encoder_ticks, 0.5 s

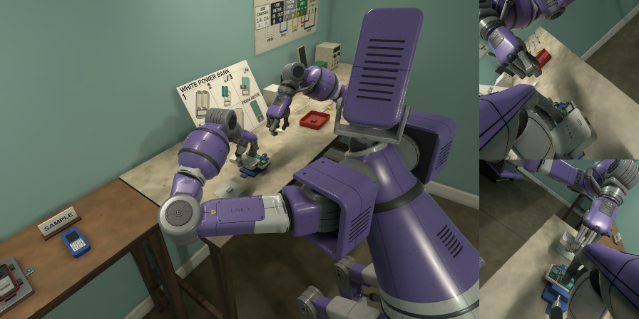R joints 122 35 -59 97 113 -89 -36, 477 -43 112, 0 1 -100, -22 98 1, 21, tips 17 22 106, 17 72 108, 6 43 74, -10 40 66. L joints 123 63 -62 122 105 -73 -19, 450 139 94, 14 2 -99, -22 98 -1, 41, tips 14 -18 124, 23 -74 125, 7 -74 125, -10 -43 56. Torso joints 259. Base. Camera -180 597 635, 68 -47 -57, -60 -80 -7
3433,2445,1378,3154,3332,1037,1643,21,17,22,106,17,72,108,6,43,74,-10,40,66,3442,2765,1339,3440,3246,1218,1834,41,14,-18,124,23,-74,125,7,-74,125,-10,-43,56,259,0,0,2048

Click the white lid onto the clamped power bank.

3446,2505,1406,3126,3375,975,1591,21,17,22,106,16,72,108,6,43,74,-10,40,65,3435,2621,1284,3420,3079,1269,1927,26,19,-62,107,21,-51,119,5,-52,117,-10,-43,56,260,0,0,2048
